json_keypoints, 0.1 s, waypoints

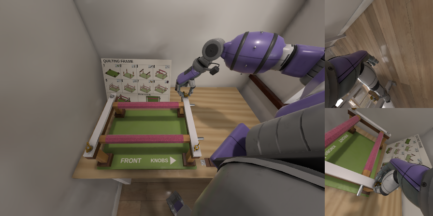R 374 -401 955, -15 -12 -98, 76 62 -19, 18, tips 14 30 125, 23 63 125, 6 64 125, -10 40 66. L -196 246 483, -65 -65 -40, 31 -70 64, 96, tips 15 12 123, 21 -106 124, 4 -106 125, -13 -107 122. Base. Head -40 50. Camera 140 -50 1325, 49 -42 -76, -64 -76 0
{"right": {"points": [392.5, -386.6, 1072.7, 359.9, -413.1, 958.6, 388.9, -389.6, 951.2], "thumb": [14.3, 30.0, 124.6], "index": [23.3, 62.6, 125.1], "middle": [6.2, 63.8, 125.1], "ring": [-9.8, 40.4, 65.9]}, "left": {"points": [-118.2, 324.3, 530.5, -177.4, 205.4, 520.4, -213.8, 286.5, 445.8], "thumb": [15.1, 12.1, 123.1], "index": [21.1, -105.7, 124.2], "middle": [4.0, -106.2, 125.3], "ring": [-12.5, -106.9, 121.5]}, "base": [0.0, 0.0, 0.000], "head": [-0.700, 0.868]}

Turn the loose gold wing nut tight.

{"right": {"points": [399.5, -396.5, 1073.8, 360.1, -403.5, 959.3, 394.8, -397.0, 952.6], "thumb": [15.1, 31.3, 124.2], "middle": [5.9, 62.7, 124.7], "ring": [-9.8, 40.4, 66.0]}, "left": {"points": [-118.6, 324.3, 531.6, -178.1, 205.5, 521.3, -214.3, 286.7, 446.8]}, "base": [0.1, 0.0, 0.000], "head": [-0.684, 0.867]}
